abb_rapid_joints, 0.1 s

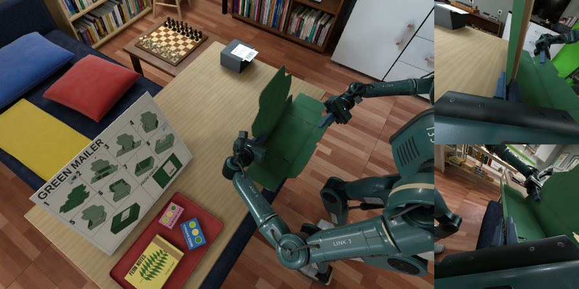R joints -6 53 -24 112 -55 45 -132, 341 -127 849, 20 95 -23, 77 0 64, 3. L joints 40 32 -48 73 -56 64 -82, 505 59 871, -1 -97 -26, -100 -1 9, 5. Torso joints 382. Base. Camera 322 618 1704, 30 -44 -85, -82 -57 0
T_ROB_R: MoveAbsJ [-6.3,52.8,-24.5,111.9,-55.4,45.0,-132.2], vmax, fine, tool0;
T_ROB_R: g_MoveTo 2.8;
T_ROB_L: MoveAbsJ [40.0,31.8,-47.9,72.6,-56.2,64.2,-81.9], vmax, fine, tool0;
T_ROB_L: g_MoveTo 4.9;
Set_torso [382.5];
Set_base [0.0,0.0,0.0];

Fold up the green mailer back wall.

T_ROB_R: MoveAbsJ [-6.8,53.3,-24.0,112.2,-55.3,44.7,-132.0], vmax, fine, tool0;
T_ROB_R: g_MoveTo 24.4;
T_ROB_L: MoveAbsJ [37.6,32.6,-46.4,75.5,-57.2,61.5,-87.2], vmax, fine, tool0;
T_ROB_L: g_MoveTo 0.4;
